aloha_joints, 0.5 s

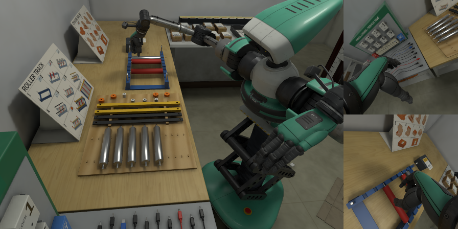R joints 109 90 -75 86 60 -100 72, 447 -640 163, 1 14 -99, 12 -98 -14, 22, tips 15 21 124, 15 73 126, 6 43 74, -10 40 66, -22 39 59. L joints 132 88 -71 118 99 -96 23, 419 344 302, 0 1 -100, -99 17 0, 96, tips 15 12 123, 21 -106 124, 4 -106 125, -13 -107 122, -28 -104 102. Torso joints 149. Base. Camera 827 559 710, -36 -70 -62, -90 43 4
[2.295, 1.537, -1.240, 2.057, 1.726, -1.671, 0.399, 1.00, 0.015, 0.012, 0.123, 0.021, -0.106, 0.124, 0.004, -0.106, 0.125, -0.013, -0.107, 0.122, -0.028, -0.104, 0.102, 1.901, 1.568, -1.316, 1.498, 1.043, -1.746, 1.257, 0.23, 0.015, 0.021, 0.124, 0.015, 0.073, 0.126, 0.006, 0.043, 0.074, -0.010, 0.040, 0.066, -0.022, 0.039, 0.059, 0.149, 0.000, 0.000, 0.000]

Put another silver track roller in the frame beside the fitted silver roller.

[2.295, 1.537, -1.240, 2.057, 1.726, -1.670, 0.399, 1.00, 0.015, 0.012, 0.123, 0.021, -0.106, 0.124, 0.004, -0.106, 0.125, -0.013, -0.107, 0.122, -0.028, -0.104, 0.102, 1.845, 1.547, -1.281, 1.836, 1.117, -1.769, 1.393, 0.23, 0.015, 0.021, 0.124, 0.015, 0.073, 0.126, 0.006, 0.044, 0.074, -0.010, 0.040, 0.066, -0.021, 0.039, 0.060, 0.149, 0.000, 0.000, 0.000]
